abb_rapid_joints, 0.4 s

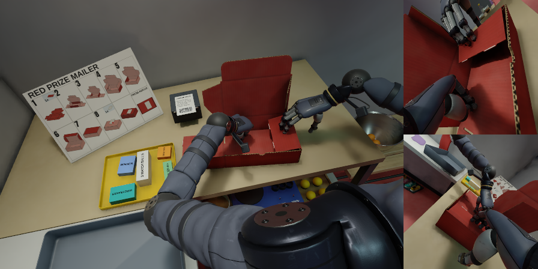R joints 31 35 -40 97 79 -63 -47, 492 -84 71, 5 20 -98, 19 96 21, 83, tips 15 2 124, 21 98 124, 2 102 125, -12 93 121, -28 92 108. L joints 42 33 -59 86 61 -47 -33, 572 96 14, 23 3 -97, -37 93 -6, 0, tips 7 -40 122, 19 -34 119, 3 -51 125, -13 -48 122, -27 -47 108. Torso joints 731. Base. Camera 7 307 739, 66 -8 -75, -26 -96 -13
T_ROB_R: MoveAbsJ [31.2,34.6,-40.2,96.8,79.4,-63.2,-47.4], vmax, fine, tool0;
T_ROB_R: g_MoveTo 82.5;
T_ROB_R: Set_thumb [15.1,2.5,124.4];
T_ROB_R: Set_index [21.1,97.6,124.0];
T_ROB_R: Set_middle [2.5,102.4,125.1];
T_ROB_R: Set_ring [-12.0,92.6,120.9];
T_ROB_R: Set_little [-27.5,92.1,108.2];
T_ROB_L: MoveAbsJ [41.8,32.8,-58.5,85.8,60.6,-46.7,-33.3], vmax, fine, tool0;
T_ROB_L: g_MoveTo 0.0;
T_ROB_L: Set_thumb [7.3,-39.9,121.7];
T_ROB_L: Set_index [19.2,-34.2,118.5];
T_ROB_L: Set_middle [3.1,-51.0,124.6];
T_ROB_L: Set_ring [-12.8,-47.8,121.5];
T_ROB_L: Set_little [-27.0,-47.3,108.5];
Set_torso [731.2];
Set_base [0.0,0.0,0.0];

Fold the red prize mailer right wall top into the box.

T_ROB_R: MoveAbsJ [31.7,33.9,-41.8,94.8,77.5,-64.2,-46.8], vmax, fine, tool0;
T_ROB_R: g_MoveTo 68.5;
T_ROB_R: Set_thumb [14.9,2.8,124.4];
T_ROB_R: Set_index [21.1,84.2,126.2];
T_ROB_R: Set_middle [3.6,86.7,125.3];
T_ROB_R: Set_ring [-13.0,90.6,121.9];
T_ROB_R: Set_little [-28.0,92.6,108.3];
T_ROB_L: MoveAbsJ [41.2,32.2,-58.9,84.3,61.3,-46.2,-34.2], vmax, fine, tool0;
T_ROB_L: Set_thumb [18.3,-68.6,108.5];
T_ROB_L: Set_index [18.3,-29.6,115.7];
T_ROB_L: Set_middle [4.7,-40.3,119.7];
T_ROB_L: Set_ring [-11.7,-43.4,119.4];
T_ROB_L: Set_little [-26.6,-47.6,109.2];
Set_torso [729.2];
